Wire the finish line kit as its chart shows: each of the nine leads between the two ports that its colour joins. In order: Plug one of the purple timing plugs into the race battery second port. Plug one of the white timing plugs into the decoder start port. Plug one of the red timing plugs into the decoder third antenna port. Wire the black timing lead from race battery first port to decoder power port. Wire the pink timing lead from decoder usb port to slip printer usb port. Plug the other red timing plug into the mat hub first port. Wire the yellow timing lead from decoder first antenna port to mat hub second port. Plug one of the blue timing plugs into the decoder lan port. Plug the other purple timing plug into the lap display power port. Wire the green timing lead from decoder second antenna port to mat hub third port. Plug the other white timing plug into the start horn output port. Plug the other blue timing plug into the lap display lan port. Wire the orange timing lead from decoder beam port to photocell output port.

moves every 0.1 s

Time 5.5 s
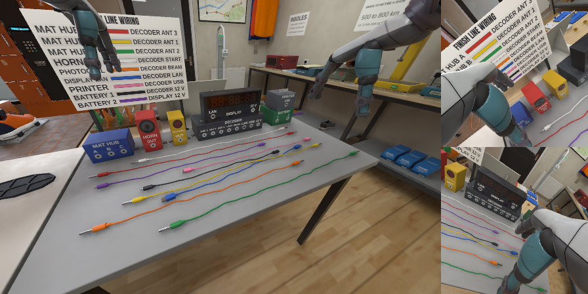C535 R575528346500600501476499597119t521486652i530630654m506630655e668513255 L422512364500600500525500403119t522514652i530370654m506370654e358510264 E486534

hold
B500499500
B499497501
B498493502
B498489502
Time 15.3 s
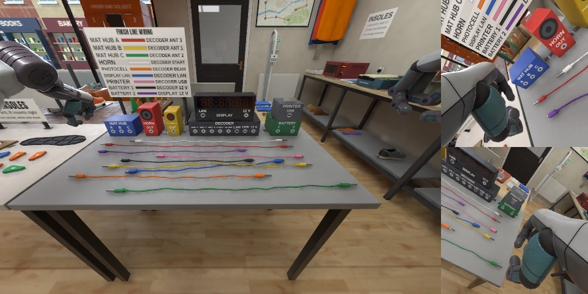C533 R602528324500600501500499600008t524537634i526578635m508555593e670513212 L361559390464593506504508400009t524463633i526423635m508445593e337535258 E500533

Rt501503498i501495498m500500498 L490505501501500502500t500498500i500501500m500501500
Rt500502500i500501500m500499500 Lt500498500i500502500m500501500
Rt500502500i500499500m500500499 Lt500500501i500497501m500500502
Ri499503501m500500501
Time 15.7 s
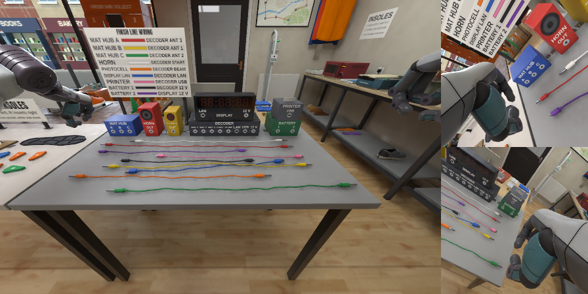C533 R602528324500600501500499600006t524539633i527576635m508554592e669513212 L359560390463593507504509400006t524461633i527424635m508446593e337536257 E500533

hold
hold
R502501501
R504503501500501501500
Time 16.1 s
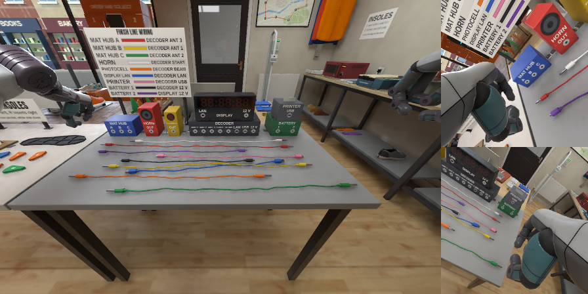C533 R603528324500600501501499600006t524539633i526578635m508554593e670513212 L359560390463593507504509400007t524461633i527422635m508446593e337536257 E500533

R507504502500502502500
R509505503500502502500e502509499
R510507503500503501500e502509499
R510508504500503502500e502512500
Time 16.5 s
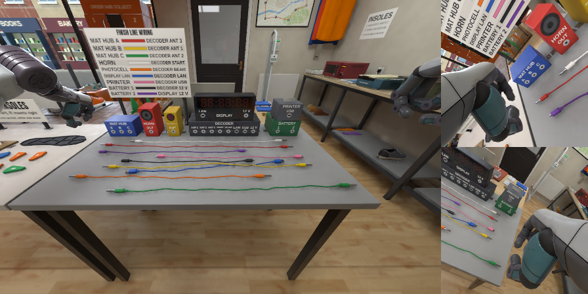C533 R606531325497600501505500600006t524539633i526578635m508554593e671518212 L359560390463593507504509400007t524461633i527422635m508446593e337536257 E500533

R511510505500503503500e503518501
R513511506500503503500e502519503
R513514507500504503500e503522502
R513516508499504503500e502523506
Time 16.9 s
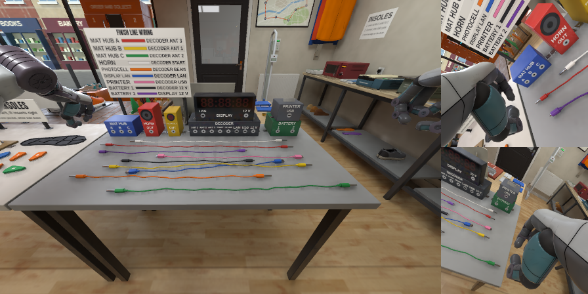C533 R611536328492600501509500600006t524539633i526578635m508554593e672527213 L359560390463593507504509400007t524461633i527422635m508446593e337536257 E500533

R512517509499504503500e502524507
R510520511499504503500e501525508
R508520512499503503500e501526510
R506523513498503503500e500529513
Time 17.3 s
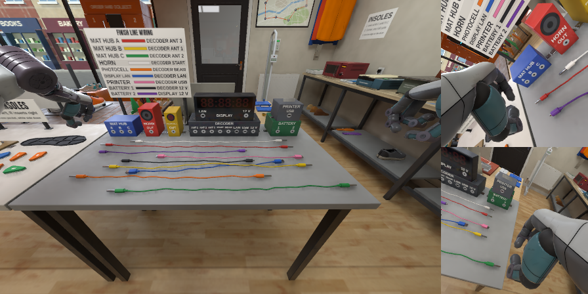C533 R615544333487599499514503599006t524539633i526578635m508554593e672538217 L359560390463593507504509400007t524461633i527422635m508446593e337536257 E500533

R503523516498503503500e499530516
R500524518499503503500e497528518
R496524519498502503500e495529523
R492525520498501503500e493529526
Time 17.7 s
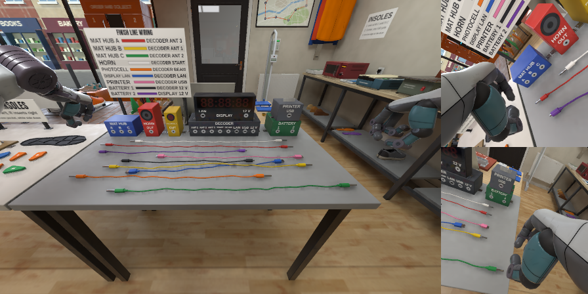C533 R614554340481598497518506598006t524539633i526578635m508554593e671550225 L359560390463593507504509400007t524461633i527422635m508446593e337536257 E500533

R487524523498500502500e492527529
R483523525498500501500e490525532
R479522526498500501500e488521535
R474520526498499500500e487520535
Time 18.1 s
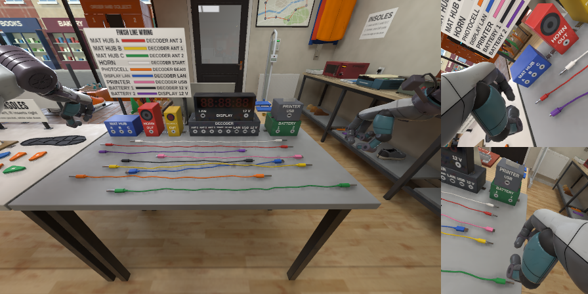C533 R607564351479598493517510598006t524539633i526578635m508554593e667561239 L359560390463593507504509400007t524461633i527422635m508446593e337536257 E500533

R471519526499498499500e484518538
R467516527499498498500e483513539
R464513527499498497500e481507542
R461510526499497496500e480505542
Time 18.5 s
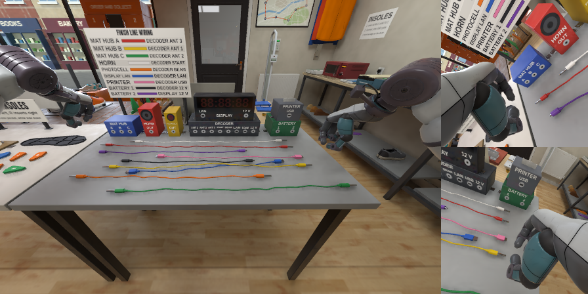C533 R593570362482598490514512598006t524539633i526578635m508554593e660567256 L359560390463592507504509400007t524461633i527422635m508446593e337536257 E500533

R459508525500497496500e478502542
R458506524500497495500e477499541
R458503523501496494500e476495540
R457500522502496493500e475492539
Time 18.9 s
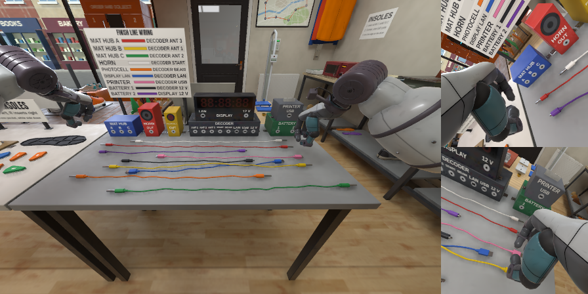C533 R575573372491599489510512599006t524539633i526578635m508554593e650567274 L359560390463593507504509400007t524461633i527422635m508446593e337536257 E500533

R457498520502497493500e475489538
R458497518502497492500e475487536
R459495516503496492500e474484534
R461493515503497492500e474482531
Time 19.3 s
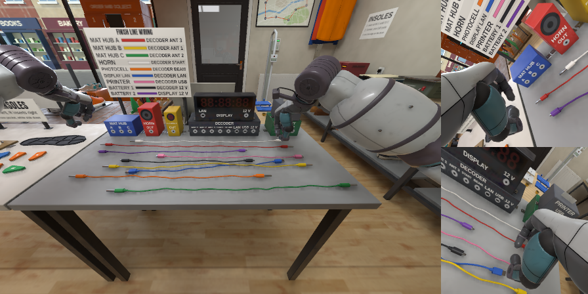C533 R558571380503600492506508599006t524539633i526578635m508554593e639561289 L359560390463593507504509400007t524461633i527422635m508446593e337536257 E500533

R463492513504497491500e474481529
R465491512504497491500e476479526
R468491510504498491500e476479524
R471491509504498491500e477479521
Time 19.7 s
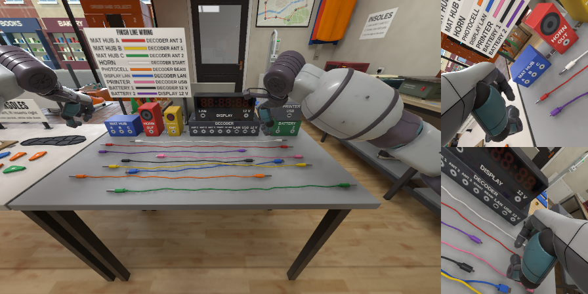C533 R545567385517599497504503600006t524539633i526578635m508554593e628552301 L359560390463593507504509400007t524461633i527422635m508446593e337536257 E500533

R473491508504498492500e479480518
R476491507504498492500e480481516
R479492506504499493500e483482513
R481492505504499493500e483483512
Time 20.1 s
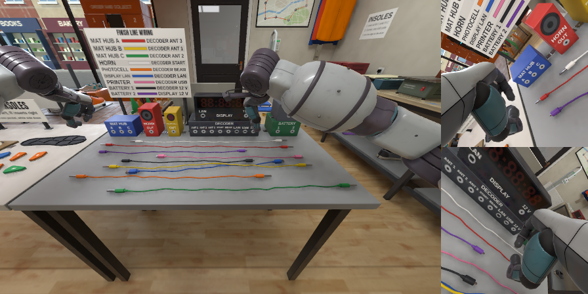C533 R536564388528596502502497600006t524539633i526578635m508554593e619544308 L359560390463593507504509400007t524461633i527422635m508446593e337536257 E500533

R484493505504499494500e485484510
R486494504503499495500e487486508
R489494503503499495500e490488506
R492495502502499496500e491491505
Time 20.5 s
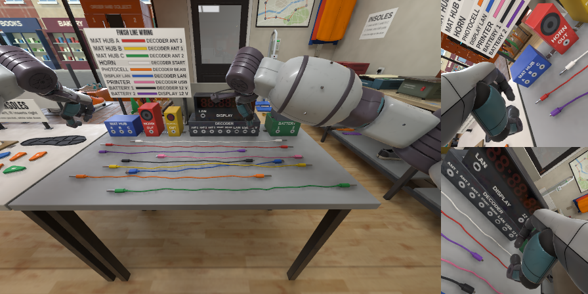C533 R530561390535593507500492600006t524539633i526578635m508554593e614538312 L359560390463593507504509400007t524461633i527422635m508446593e337536257 E500533

R494497501502499497500e495495503
R495498501e496495502
hold
hold
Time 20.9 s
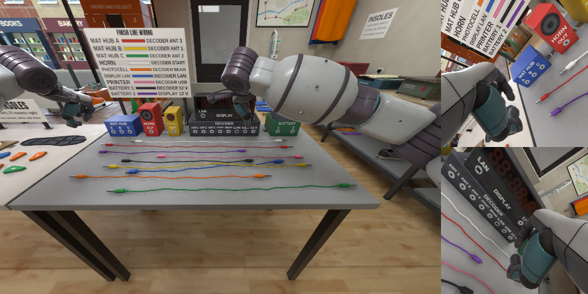C533 R529560391537593508499491600006t524539633i526578635m508554593e612536313 L359560390463593507504509400007t524461633i527422635m508446593e337536257 E500533

hold
hold
R501508500 L500508500
R501517500500501500500 L500517500
R501528500 L500527500
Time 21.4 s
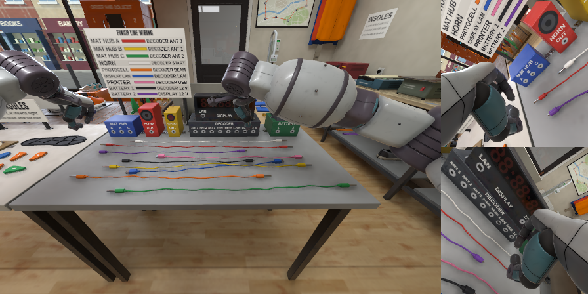C533 R529563391537593508500491600006t524539633i526578635m508554593e612538313 L359564390463593507504509400007t524461633i527422635m508446593e337537257 E500533

R501533499500501500500 L500533500e498505496
R501536499e503515498 L500535500500501500500
R501533499 L501532499500501500500
R500525500500501500500 L500526499
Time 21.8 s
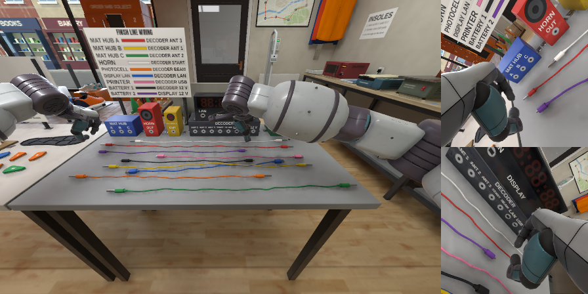C533 R530577390537593508501491600006t524539633i526578635m508554593e613545312 L359577390463592507503509400007t524461633i527422635m508446593e336539254 E500533

R500520499 L500520500
R500510500 L500510501
R500503500
hold
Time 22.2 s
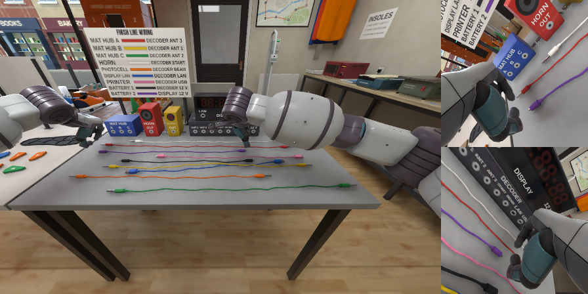C533 R530583390537592507502492600006t524539633i526578635m508554593e613548312 L359583390463592507503509400007t524461633i527422635m508446593e336541254 E500533

hold
R496508502 L505508501
R493517504 L510517502
R491527505e492510504 L512527503
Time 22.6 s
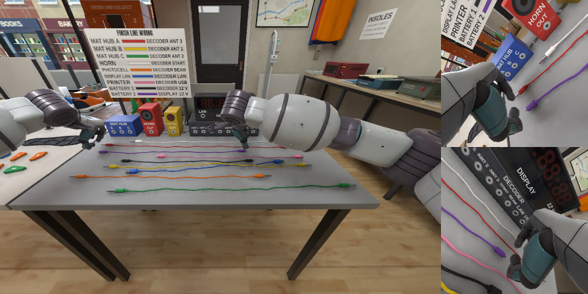C533 R528586391537593507502492600006t524539633i526578635m508554593e612550313 L361586390463592507503509400007t524461633i527422635m508446593e336542255 E500533

R492530505e493511503 L511531502500499500500
R495527503501501500500e495512501 L507529501
R498520501501501500500 L504522500
R500511500 L501512499
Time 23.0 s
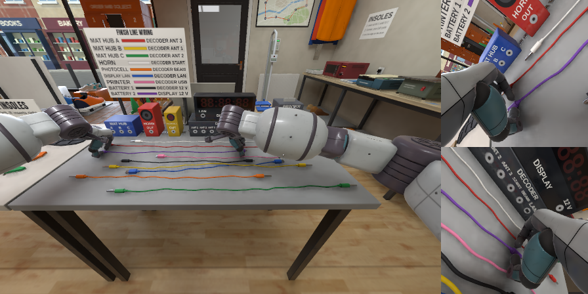C533 R526597392538592507503491600006t524539633i526578635m508554593e610554313 L364597391462592506504509400007t524461633i527422635m508446593e337545257 E500533

hold
R500503500t501499501
Rt500501501i500499500 L500503501t500499501i499502500
Rt501504501i501495500 Lt500496500i500505500
hold
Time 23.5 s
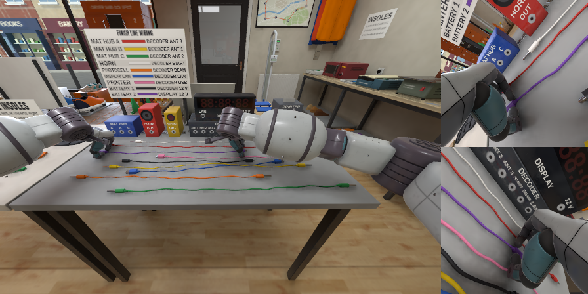C533 R526597393537592508503491600004t523541633i526577635m508554593e610555314 L364598391463593507504509400004t523459633i526424635m508446593e337545257 E500533

Lt501496500i501505500
Rt500502501i500496501 L499503500i500505500
Rt501499500i500499500 Lt500501500i500501500
Rt501502498i501497498m500500498 Lt501498498i501503498m500500497
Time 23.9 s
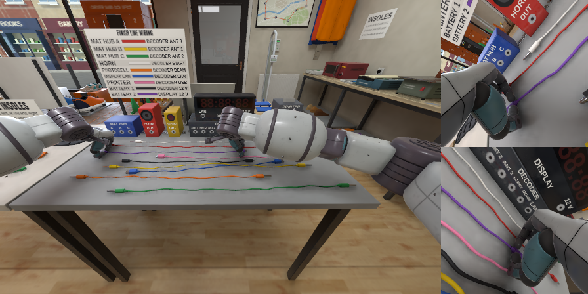C533 R526597393537593508503491600000t524543633i527573635m508554593e610555314 L364598391463593507504509401000t524457633i527427635m508446593e337545257 E500533

Rt501505497i501494497m500499496 Lt501495497i501505497m500501496
Rt501506497i501493497 Lt501494497i501507497m500501496
Rt501506498m500500496 Lt501493497m500500496
Rt501507498m500500496 Lm500500496
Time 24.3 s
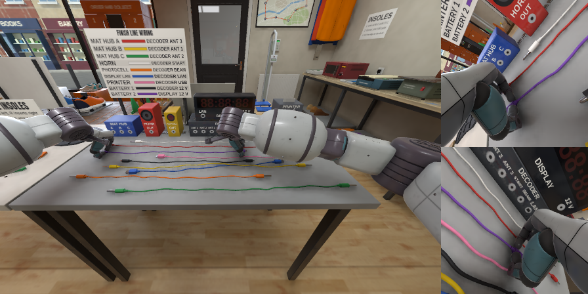C533 R526597393537592508503491600000t524544632i527573634m508554588e610555313 L364598391463593507504509400000t524456632i527427634m508446588e337545257 E500533

Rm500500496 Lm500500496
Ri501493497m500500496 Li501507497m500500496
R500501500 L500501500
R500494500m500500496 L500493500m501500496
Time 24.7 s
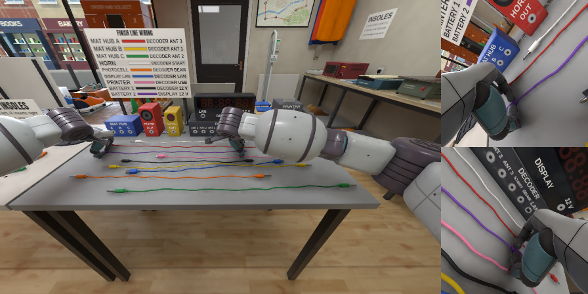C533 R526597393537592508503491600000t524544632i527573634m508554583e610555313 L364598391463593507504509400000t524456632i527427634m508446583e337545257 E500533

R500483499 L501483499
R500469498t501506498i501493498m500501497 L504469498t501494498i501506498m500499497
R500459496t501503499i501496499e501478502 L507460496t501497499i501504499m500499498
R502453495m500502498e501474502 L511452495t500497499m500498498e501486503
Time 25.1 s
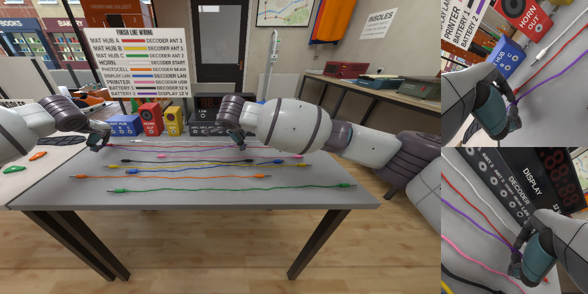C533 R526586392537592508503491600000t524544633i527572635m508555580e610549314 L366587390463592507504509400000t524456633i527428635m509445580e337542257 E500533

R505450493m500501499e503474500 L515450493i500503499m500499499e502484504
R513452490e510477495 L523451490i500503498
R521458487m500500501e518481490 L531458486t501495498i501504498
R532467484e527487484 L540467482i501505498
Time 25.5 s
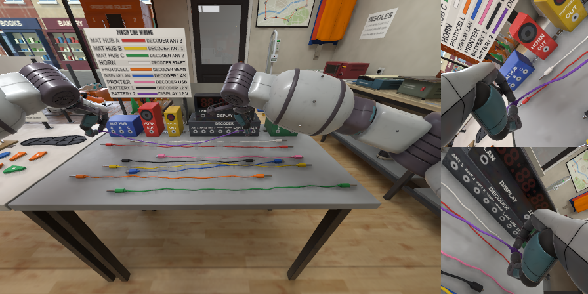C533 R531566387537592508502491600000t524543633i527572635m508556579e614539312 L375567386463593507504509401000t524456633i527428635m509444579e338537258 E500533

R538475482e533491479 L546475481t501494497i501506497
R543483482e536494475 L550482480t501493497i501507497
R544487481t500504498i500496498m500500499e535495473 L551486480499499501500i501507496
R545490481t500503498i500497498e536497470 L552490479t501492497i501508496
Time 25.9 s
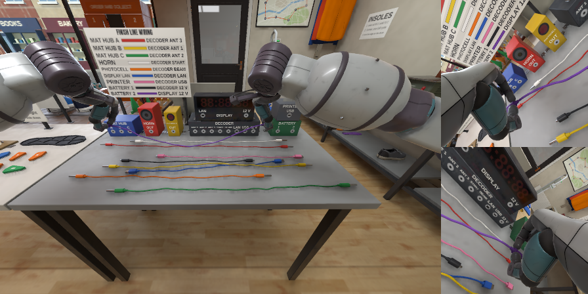C533 R548558379537592508502490600000t524543633i527572635m508556579e629536301 L395558377462592507504509401000t524456633i527428635m509444579e340533264 E500533

R546491481e537499467 L552492479
R547494481e537500464 L553494479
R548495481t501503499m500500501e535499462 L553495479
R548496481 L553496479
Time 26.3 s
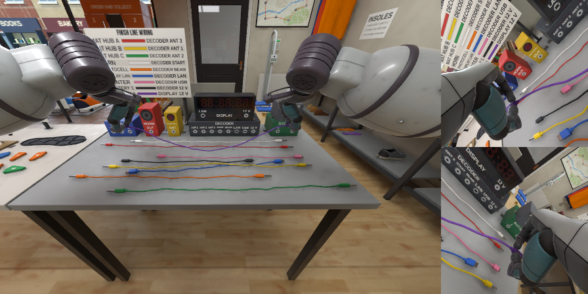C533 R568555371538592508502490600000t524543633i527572635m508556579e644536286 L417555368462592507504509401000t524456633i527428635m509444579e346530273 E500533

R548497481 L553498479
R547498483 L554499480e525492533
R547500484 L554501481499499500500e529490535
R547501484e525500456 L554501481e532484534
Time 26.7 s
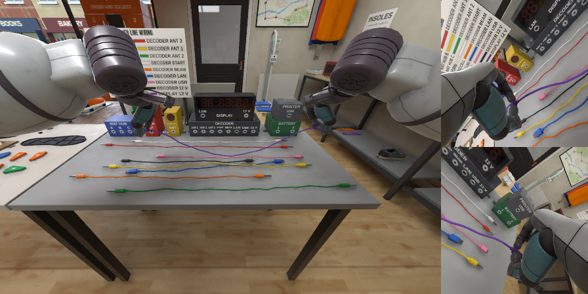C533 R587554364538592508502491600000t524543633i527572635m508556580e657537269 L439554360462592507505509401000t524456633i527428635m509444579e356527287 E500533

R547502485 L554502482e533469529
R546501487 L554502483e537454525
R545504488 L554505483e539456524
R545506490 L554507484e543462524
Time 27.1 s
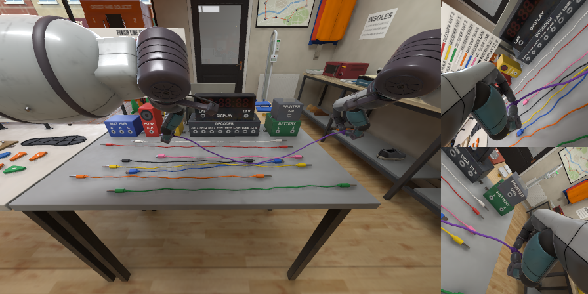C533 R607555358538592507502491600000t524543633i527572635m508556580e665538250 L462556352461592507505509401000t524456633i527428635m509444579e371512298 E500533

R544507492 L554508486499499499500e546472526
R543510494 L554511487e550477526
R542511496500499500500 L553514489e552477523
R540514499500495500500t500504499i501496499 L553515491e553486523
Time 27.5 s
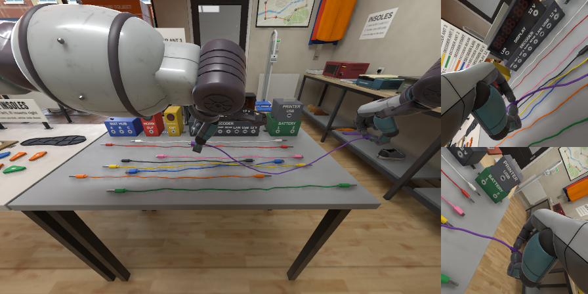C533 R625559355538592507502491600000t524543633i527572635m508556580e670538234 L485560346462592506506509401000t524456633i527428635m509444579e393500309 E500533

R539515502500491500500 L553518492e555488521
R537517504499488500500t500505498i501495498m500500499 L552522492e557486517
R535517506500486500500 L550523493e555494516
R531517507500484501500t501506497i501494497 L546527494500499499500e551504516
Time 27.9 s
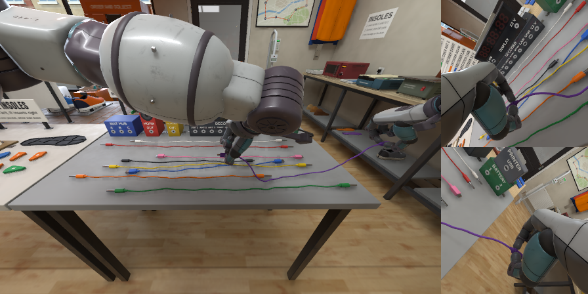C533 R641565357537592512486493599000t524543633i527572635m508556579e672539223 L506569343461592505506508401000t524456633i527428635m509444579e417496317 E500533

R526516510500483501500t501507497i501493496 L540531496e548497510
R515514513499482500500t501508497i501492496 L529531498e539497506
R506511515499481500500 L518530499
R495508518500481500500t501508496 L509529500500500499500
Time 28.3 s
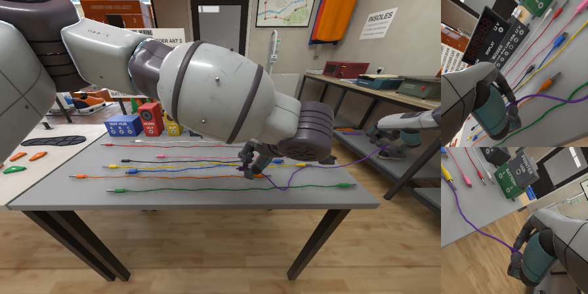C533 R648572362532593519461494592000t524544633i527572635m508556579e672539221 L519582342461592505507508401000t524456633i527428635m509444579e433497321 E500533

R486506521500481500500 L504527502t501493497i501507497
R477505524499481500500 L502523502t501496498i501504498
R471504526499481500500 L502520501t501497499e506508503
R464503528499481500500 L502516500e506505502
